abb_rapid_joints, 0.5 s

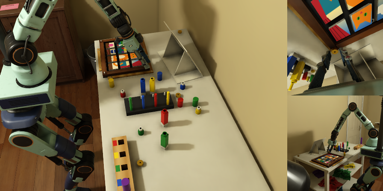R joints -17 36 8 117 -74 21 -74, 540 141 854, 42 -11 -90, 25 97 0, 34. Torso joints 356. Base. Camera 385 -901 1730, 8 68 -73, 99 -17 -4
MoveAbsJ [-17.3,36.2,7.6,116.8,-73.8,20.7,-73.7], vmax, fine, tool0;
g_MoveTo 34.3;
Set_torso [356.1];
Set_base [0.0,0.0,0.0];

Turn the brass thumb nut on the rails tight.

MoveAbsJ [6.6,45.4,32.3,100.9,-42.3,40.8,-115.8], vmax, fine, tool0;
